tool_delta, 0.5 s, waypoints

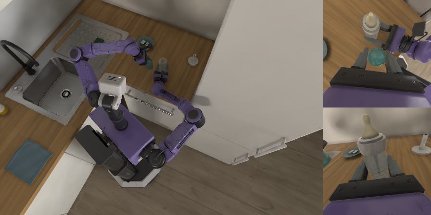R 26 1141 801, 15 14 98, 99 0 -15, 55. L -61 1062 760, 49 87 4, 8 0 -100, 50. Base. Camera 2112, 1 92 39, 100 -2 0

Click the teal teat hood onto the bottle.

R500500500500500500495 L602472491503500495496 B500500500
